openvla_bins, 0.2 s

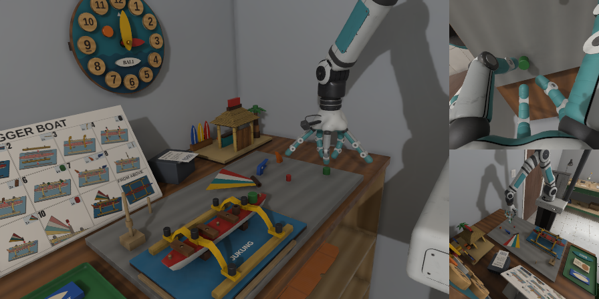R 314 21 916, 6 94 34, 40 -34 85, 39, tips 0 -28 147, 113 -36 129, 16 22 146, -16 22 147, -113 -36 129. Base. Camera 432, -6 -94 -35

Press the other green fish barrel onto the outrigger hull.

129 142 133 128 128 128 63 128 128 128 128 128 128 128 128 128 128 128 128 128 128 128 128 128 128
